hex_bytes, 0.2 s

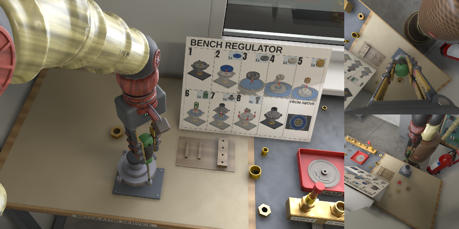R -55 695 442, 2 100 -4, -82 0 -57, 30. Camera 950, 0 79 61, 100 -1 0

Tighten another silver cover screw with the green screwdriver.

7FA80C81885581226ED6A
